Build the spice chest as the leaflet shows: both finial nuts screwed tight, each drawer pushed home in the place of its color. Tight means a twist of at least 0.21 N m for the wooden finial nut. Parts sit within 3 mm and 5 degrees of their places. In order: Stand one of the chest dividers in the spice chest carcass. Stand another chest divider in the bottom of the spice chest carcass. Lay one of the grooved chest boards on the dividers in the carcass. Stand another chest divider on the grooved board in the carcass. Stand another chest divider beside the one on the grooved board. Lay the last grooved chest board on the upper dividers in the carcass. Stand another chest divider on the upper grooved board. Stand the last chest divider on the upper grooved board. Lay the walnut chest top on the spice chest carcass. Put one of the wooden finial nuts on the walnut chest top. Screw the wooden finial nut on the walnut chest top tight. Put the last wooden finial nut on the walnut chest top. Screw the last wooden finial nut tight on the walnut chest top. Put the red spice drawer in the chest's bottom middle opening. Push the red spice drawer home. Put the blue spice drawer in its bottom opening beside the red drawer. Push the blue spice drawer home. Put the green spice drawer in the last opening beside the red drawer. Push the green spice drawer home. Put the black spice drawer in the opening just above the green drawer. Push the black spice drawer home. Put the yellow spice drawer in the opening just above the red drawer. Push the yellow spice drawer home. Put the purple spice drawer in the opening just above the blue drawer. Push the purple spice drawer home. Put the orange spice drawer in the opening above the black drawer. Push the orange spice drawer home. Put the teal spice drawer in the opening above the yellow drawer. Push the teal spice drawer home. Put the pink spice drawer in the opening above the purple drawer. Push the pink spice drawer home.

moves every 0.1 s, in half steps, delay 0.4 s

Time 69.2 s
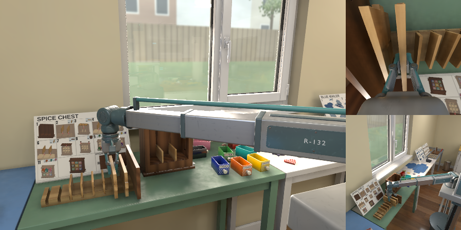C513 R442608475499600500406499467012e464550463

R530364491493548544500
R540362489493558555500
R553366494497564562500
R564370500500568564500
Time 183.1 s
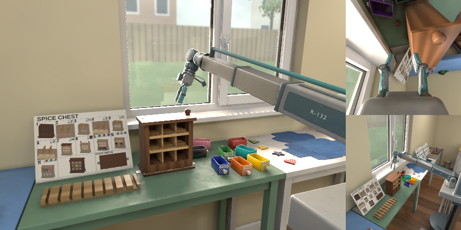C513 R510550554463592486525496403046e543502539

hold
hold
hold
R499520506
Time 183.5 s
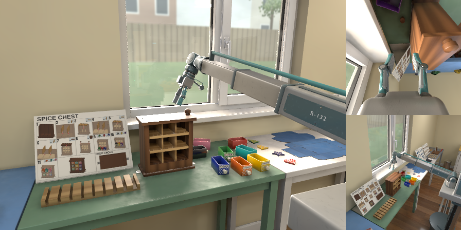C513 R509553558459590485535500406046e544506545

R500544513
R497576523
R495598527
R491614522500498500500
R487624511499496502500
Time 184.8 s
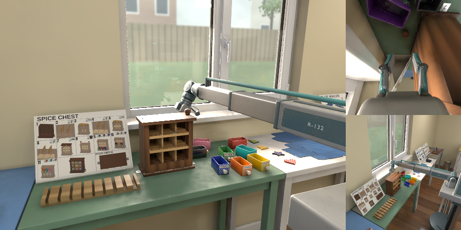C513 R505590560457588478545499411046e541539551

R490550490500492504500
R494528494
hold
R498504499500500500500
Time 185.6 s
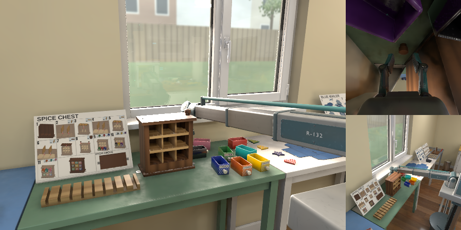C513 R500614556456584469558500419046e537564552

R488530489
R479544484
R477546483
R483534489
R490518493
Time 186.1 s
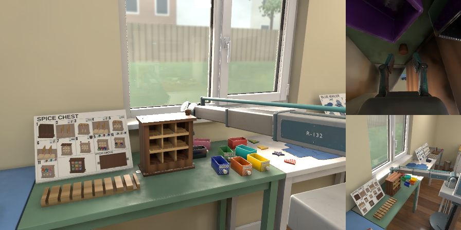C513 R500615556456584469558500418046e537564552

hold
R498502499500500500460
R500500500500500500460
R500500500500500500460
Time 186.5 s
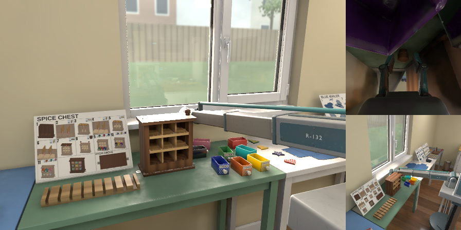C513 R497622554456584469558500418046e534570550

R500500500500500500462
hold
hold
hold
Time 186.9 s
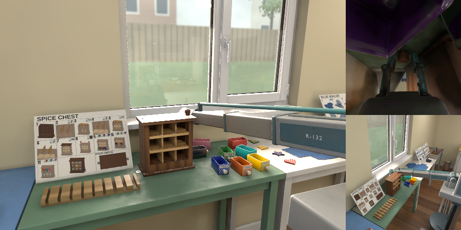C513 R497622554456584469558500418032e534571550

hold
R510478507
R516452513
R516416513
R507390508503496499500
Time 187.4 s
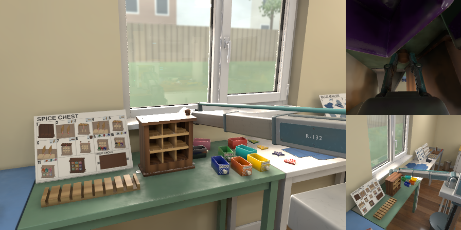C513 R496622554456584469558500418029e534571550

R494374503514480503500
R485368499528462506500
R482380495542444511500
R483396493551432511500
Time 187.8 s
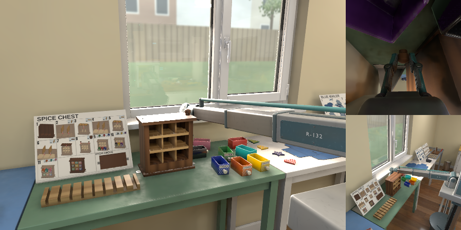C513 R498614555456584469558500418029e536566551

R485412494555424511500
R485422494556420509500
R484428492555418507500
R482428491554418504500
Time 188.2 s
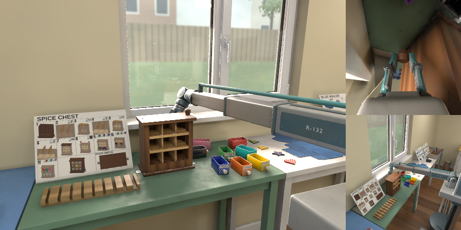C513 R496593555459587474573515434029e533546549

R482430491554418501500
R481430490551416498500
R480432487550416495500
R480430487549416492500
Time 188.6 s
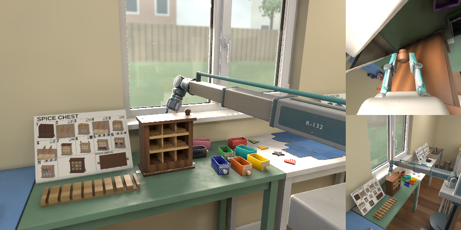C513 R494581554464592485592533479029e529532542

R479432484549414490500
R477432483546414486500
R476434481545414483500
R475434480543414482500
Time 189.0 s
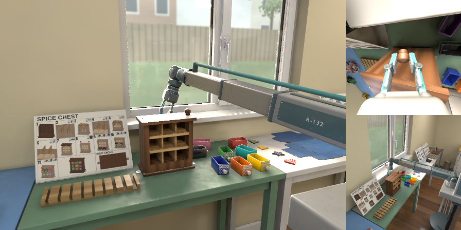C513 R491569552469595497590530533029e523520535

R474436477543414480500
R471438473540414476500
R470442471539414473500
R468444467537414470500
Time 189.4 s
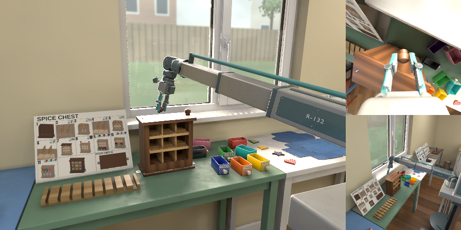C513 R487558549475597508564510576029e517509527

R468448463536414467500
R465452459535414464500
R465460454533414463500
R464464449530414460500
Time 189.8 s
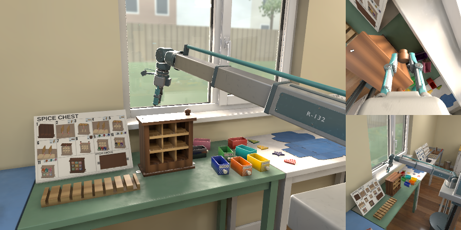C513 R483548545481596520520484597029e510500517

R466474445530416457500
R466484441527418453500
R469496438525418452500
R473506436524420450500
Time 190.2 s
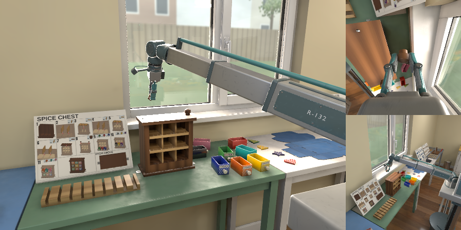C513 R477540538488594531469467589029e502494506

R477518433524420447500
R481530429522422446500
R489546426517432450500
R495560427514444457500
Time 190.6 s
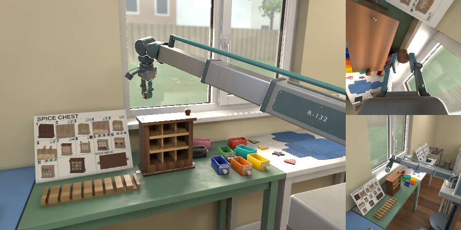C513 R472538529495591541425469559029e494493492

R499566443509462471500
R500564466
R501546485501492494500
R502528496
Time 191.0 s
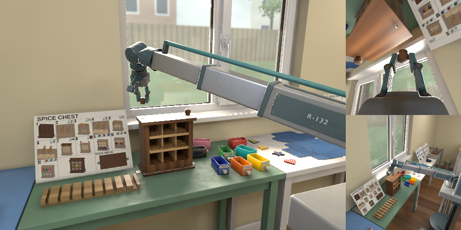C513 R469543517502586551402490519029e488499477

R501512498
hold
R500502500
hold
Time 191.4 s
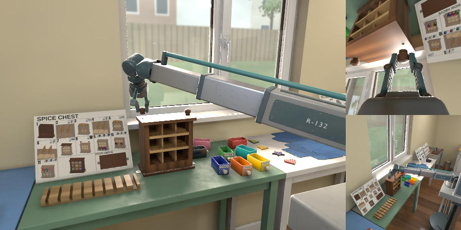C513 R469553512503584554400500506029e488509468

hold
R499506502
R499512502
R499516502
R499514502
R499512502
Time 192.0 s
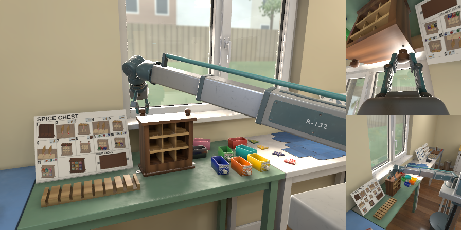C513 R469554512503584554400500506029e488511468

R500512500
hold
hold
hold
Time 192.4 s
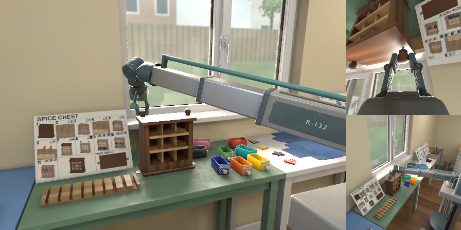C513 R469556512503584554400500506029e488513468

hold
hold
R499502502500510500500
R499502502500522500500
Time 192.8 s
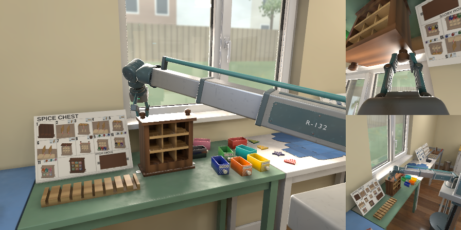C513 R469557512503584554400500506029e488514468

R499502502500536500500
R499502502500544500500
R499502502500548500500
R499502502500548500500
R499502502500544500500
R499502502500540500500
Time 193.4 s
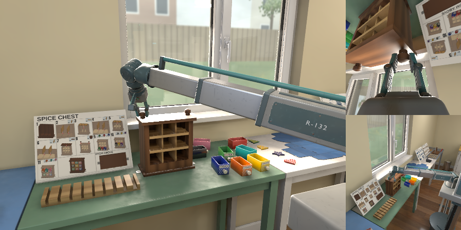C513 R469557512508584553401500516029e485514469

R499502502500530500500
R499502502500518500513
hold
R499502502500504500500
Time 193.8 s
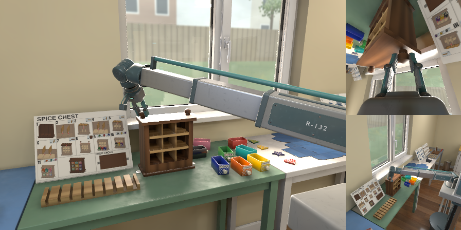C513 R469557512522584549409500541029e477514471

hold
R501498498497500501500
R500500500487500507500
R502500501476500515500
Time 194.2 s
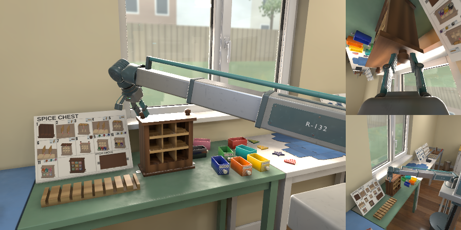C513 R469557512528584546415500553037e474514473

R502502501465500522500
R501502503458500528500
R501502503453500529500
R499502502453500529500
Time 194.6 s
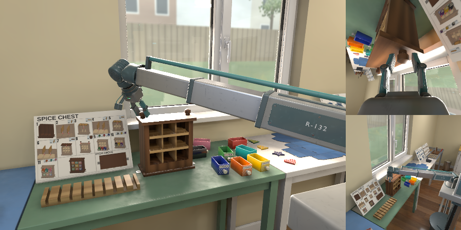C513 R469557512528585544415500553042e474513474

R502500501455500528500
R502500501459500526478
R502500501472500519500
hold
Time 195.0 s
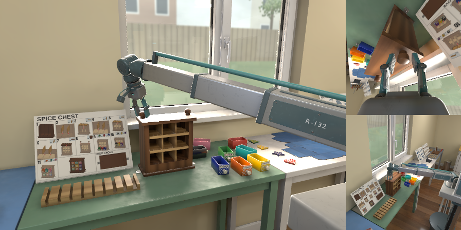C513 R469558512516596525415500553042e480508484

hold
hold
hold
hold
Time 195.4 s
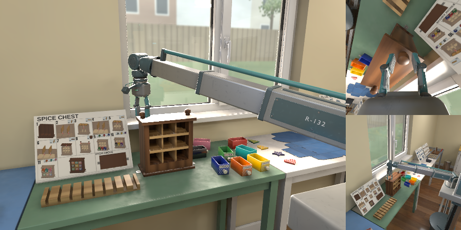C513 R469558513502600502415500553041e487506496

hold
R500500500500546500500
R500500500500592500500
R499500502500630500500
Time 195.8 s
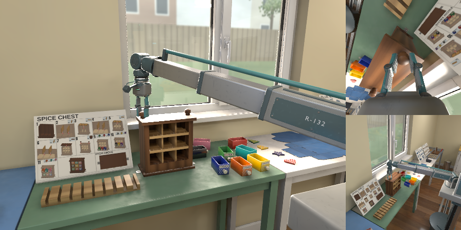C513 R469558513500600500415500553028e488506497

R499500502500642500500
R499500502500646500500
R499500502500648500500
R499500502500648500500
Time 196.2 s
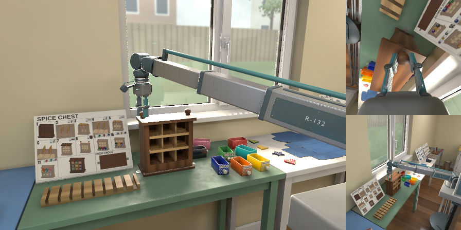C513 R469558512500600500434500575028e488506497

R499500502500648500500
R498500504500648500500
R498500504500648500500
R498500504500648500500
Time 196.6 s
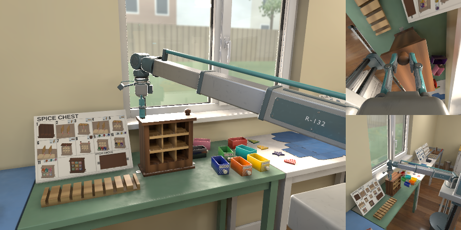C513 R469558512500600500509500600028e488506497

R498498504502648501500
R498498504502648501500
R500498504502648501500
R500498504500648500500
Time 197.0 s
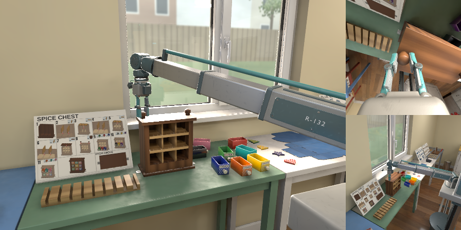C513 R469558512500600500579500561028e488506497

R500498504500648500500
R500498504500648500500
R500498504501648498500
R503498504501648498500
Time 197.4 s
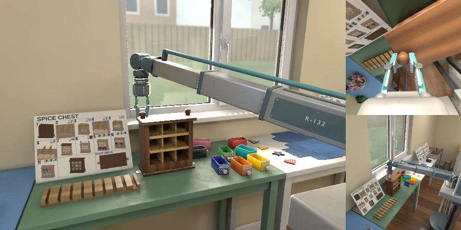C513 R469558512500600500599500483028e488506497

R503498504501650498500
R503498504500650500500
R503498504500644500500
R503498504500614500500
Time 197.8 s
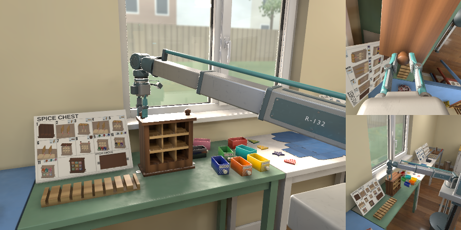C513 R469558512500600500554500416028e488506497

R502498501501578498500
hold
R502498501500518500500
R502498501500506500500
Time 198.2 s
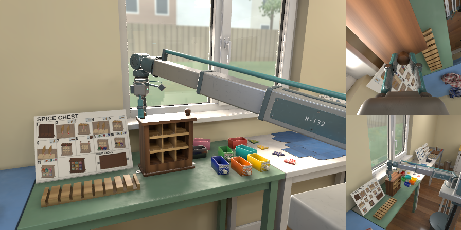C513 R469558512500600500476500403028e488506497

hold
hold
R502498501500500500510
R502498501500500500508
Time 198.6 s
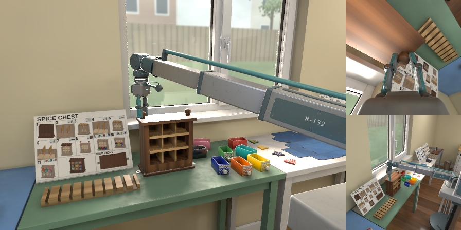C513 R469558512500600500452500412028e488506497

hold
hold
R500500500500492500500
R500500500500450500500
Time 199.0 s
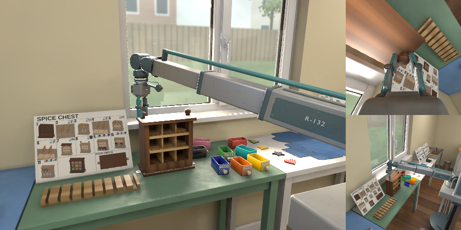C513 R469558512500600500452500412030e488506497

R500500500500402500500
R500500500500364500500
R498500499500348500500
R500500500500342500500
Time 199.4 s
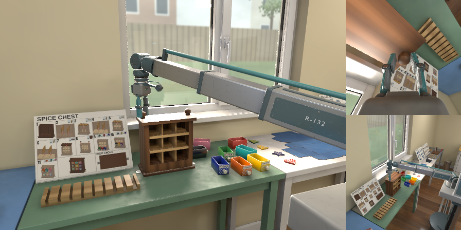C513 R469558513500600500454500411036e488506497

R500500500500342500500
R500500500500340500500
R500500500500340500500
R500500500500340500500
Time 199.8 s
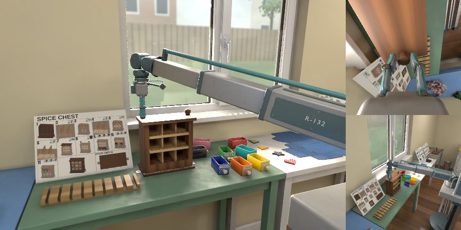C513 R469558513500600500524500403036e488506497

R500500500500340500500
R500500500500342500500
R500500500500342500500
R500500500500342500500
